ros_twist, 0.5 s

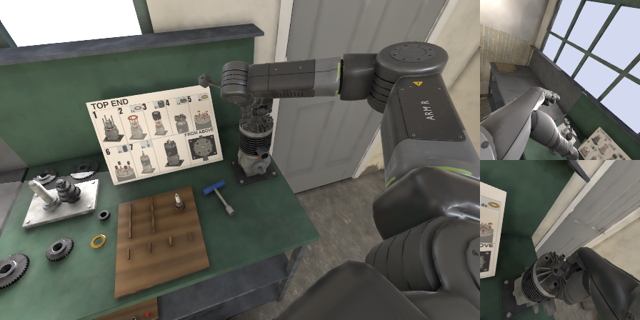R 518 -401 1056, 5 -10 -99, 49 -86 11, 11, tips 7 27 124, 15 63 125, 6 44 74, -10 41 66, -21 39 60. L 278 350 1433, 71 -55 -43, -63 -78 -3, 96, tips 15 12 123, 21 -106 124, 4 -106 125, -13 -107 122, -28 -104 102. Base. Head -34 45. Camera 54 -46 1472, 59 -39 -71, -55 -83 0

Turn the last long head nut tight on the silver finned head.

right_twist: {linear: {x: -0.054, y: 0.000, z: -0.008}, angular: {x: 0.00, y: 0.00, z: 0.00}}
right_gripper: {position: 0.008}
right_thumb: {thumb_x: 0.000, thumb_y: 0.000, thumb_z: 0.000}
right_index: {index_x: 0.002, index_y: 0.002, index_z: 0.000}
right_middle: {middle_x: 0.000, middle_y: 0.000, middle_z: 0.000}
right_ring: {ring_x: 0.000, ring_y: 0.000, ring_z: 0.000}
right_little: {little_x: 0.000, little_y: 0.000, little_z: 0.000}
left_twist: {linear: {x: 0.014, y: 0.007, z: -0.004}, angular: {x: 0.00, y: 0.01, z: 0.00}}
left_gripper: {position: 0.096}
left_thumb: {thumb_x: 0.000, thumb_y: 0.000, thumb_z: 0.000}
left_index: {index_x: 0.000, index_y: 0.000, index_z: 0.000}
left_middle: {middle_x: 0.000, middle_y: 0.000, middle_z: 0.000}
left_ring: {ring_x: 0.000, ring_y: 0.000, ring_z: 0.000}
left_little: {little_x: 0.000, little_y: 0.000, little_z: 0.000}
cmd_vel: {linear: {x: 0.002, y: 0.001}, angular: {z: 0.010}}
head: {pan: 0.00, tilt: 0.00}
